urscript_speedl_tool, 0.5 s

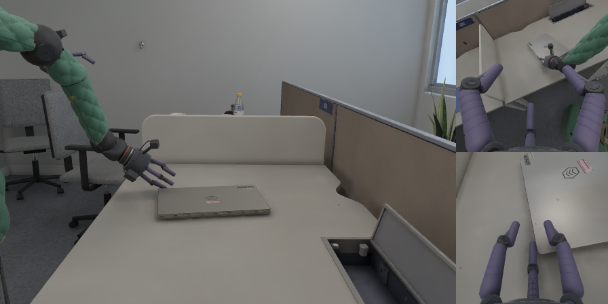R -191 401 1226, 80 58 17, 31 -15 -94, 48. L -492 64 1354, 86 46 -22, -12 -23 -97, 102. Camera 445, 0 24 97, 100 -1 0

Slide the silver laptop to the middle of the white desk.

speedl(in_tool([-0.045, 0.126, -0.031, 0.01, 0.01, -0.25]), a=5) # right
rq_move(135) # right
speedl(in_tool([0.001, 0.003, 0.002, 0.00, 0.00, 0.00]), a=5) # left
rq_move(0) # left
